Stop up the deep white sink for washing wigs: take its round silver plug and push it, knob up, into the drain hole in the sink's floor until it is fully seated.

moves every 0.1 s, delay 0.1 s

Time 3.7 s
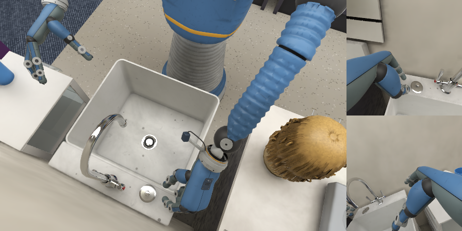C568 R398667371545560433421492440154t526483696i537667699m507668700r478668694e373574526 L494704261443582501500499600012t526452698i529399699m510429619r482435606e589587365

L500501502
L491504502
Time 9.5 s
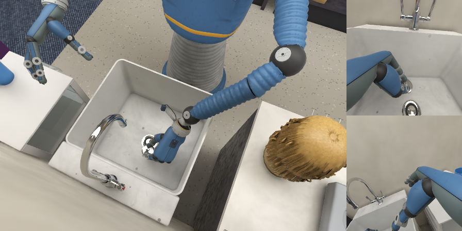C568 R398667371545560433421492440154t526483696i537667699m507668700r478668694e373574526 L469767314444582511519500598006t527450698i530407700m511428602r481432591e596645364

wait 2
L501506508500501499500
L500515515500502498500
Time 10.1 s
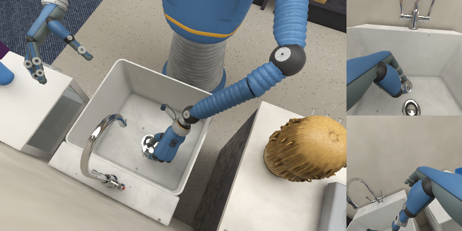C568 R398667371545560433421492440154t526483696i537667699m507668700r478668694e373574526 L468769316445583512520500598006t527450698i529407700m511428602r481432591e595645364

L496536534498505495500
L496537535498505495500t500492498i501508498
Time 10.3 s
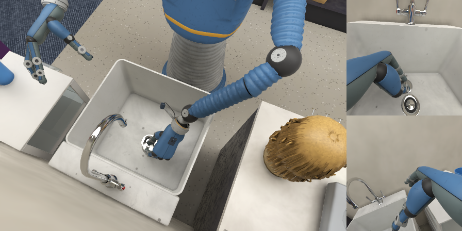C568 R398667371545560433421492440154t526483696i537667699m507668700r478668694e373574526 L468774320447584513523500597006t527450698i529407700m511428602r481432591e593648365

L497535530499504495500t501491498i502509497r500499499
L498531524499503496500t501493499i501508498m500500499
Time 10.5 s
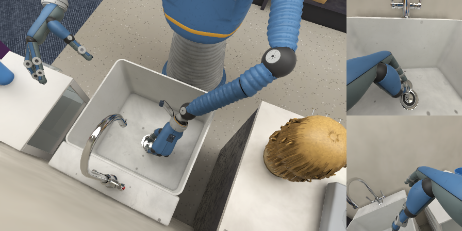C568 R398667371545560433421492440154t526483696i537667699m507668700r478668694e373574526 L467780326450586513525500597006t527449698i529407700m511428602r481432591e590651366

L499526516t501491498i501509497e487522512
L501521510t501489497i501510497e490521510
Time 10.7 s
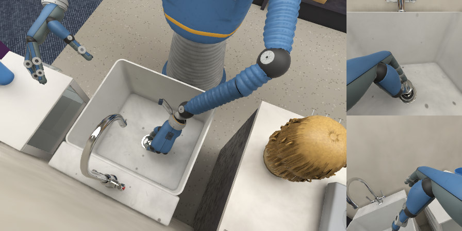C568 R398667371545560433421492440154t526483696i537667699m507668700r478668694e373574526 L467786330452587514527500596006t527450698i530408700m511428602r481431590e587654368

L501515506t502488497i502511497e493518509
L501510504t502487497i502512496
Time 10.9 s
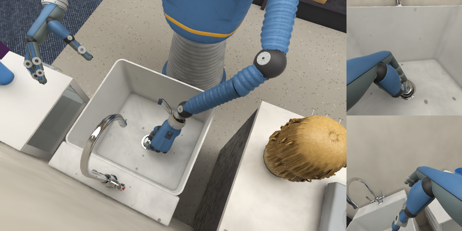C568 R398667371545560433421492440154t526483696i537667699m507668700r478668694e373573526 L466790332453587514528499596005t527449698i530408700m511428601r481431590e586657369

L501508503t502490497i502511496
L501508502t501494499i501507498
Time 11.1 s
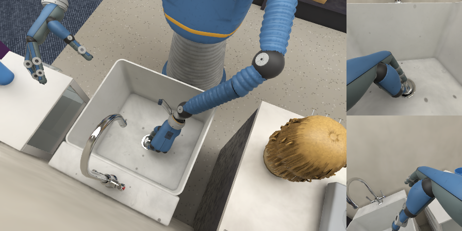C568 R398667371545560433421492440154t526483696i537667699m507668700r478668694e373574526 L467792332453587514528500596005t527449698i530408700m511428601r481431590e586659370

L501507500t501495499i501505499
L501506500m500500501
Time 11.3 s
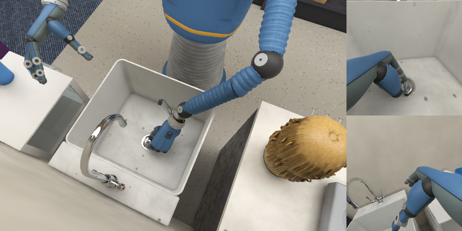C568 R398667371545560433421492440154t526483696i537667699m507668700r478668694e373574526 L466794333454587514528499596006t527449698i530408700m511428601r481431590e586660371

L501506501t501493498i501506498r500501501
L501507501t501492498i501507498
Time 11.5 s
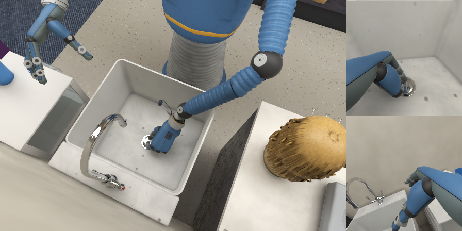C568 R398667371545560433421492440154t526483696i537667699m507668700r478668694e373574526 L466794333453587514528499596006t528450698i530408700m511428601r481431590e586661371

Lt501490497i501508497
Lt500489497i501509497m500500499r500499499
